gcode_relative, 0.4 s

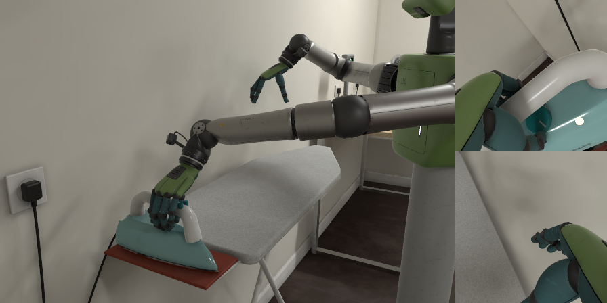R 450 -357 1163, 0 0 -100, 100 2 0, 96, tips 15 -12 123, 21 106 124, 4 106 125, -13 107 122, -28 104 102. L 790 197 956, 3 0 -100, -71 -70 -2, 34, tips 15 -24 124, 21 -74 125, 4 -72 124, -13 -70 122, -28 -72 109. Camera 720 1071 1356, -8 -96 -26, -100 8 0

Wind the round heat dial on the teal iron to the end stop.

T2 G91 G1 X1.3 Y2.0 Z2.3 A1.2 B0.3 C-26.7 S17.0
T2 M100 (thumb) 0.0 -2.1 -0.3
T2 M100 (index) 0.8 3.5 0.4
T2 M100 (middle) -0.7 3.0 0.7
T2 M100 (ring) 0.0 3.1 0.0
T2 M100 (little) 0.1 3.7 0.0
